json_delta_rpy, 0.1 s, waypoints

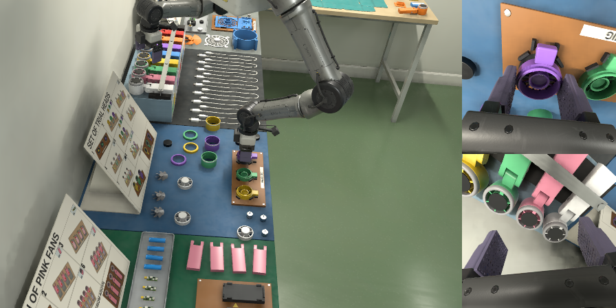R 150 -261 247, 0 -7 -100, -7 99 -7, 94. L 38 217 41, 0 0 -100, 63 78 0, 56. Base. Camera 1015 1209 1182, -52 -57 -64, -78 62 9

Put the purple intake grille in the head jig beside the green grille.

{"right": {"position": {"x": 0.0, "y": 0.2, "z": -0.3}, "rotation": {"roll": 0.6, "pitch": -0.3, "yaw": 0.0}}, "left": {"position": {"x": 0.8, "y": -1.0, "z": -6.5}, "rotation": {"roll": 0.0, "pitch": 0.0, "yaw": 0.1}, "grip": 0.49}, "base": {"forward": 0.2, "left": 0.1, "turn_left": 0.0}}
